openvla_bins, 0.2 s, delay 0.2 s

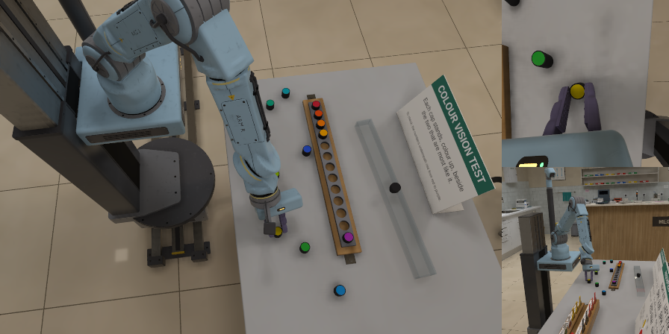R 52 150 824, 20 85 49, -95 30 -12, 22. Base. Camera 837, -2 -42 -91

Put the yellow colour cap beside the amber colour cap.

128 125 121 128 128 128 0 128 128 128
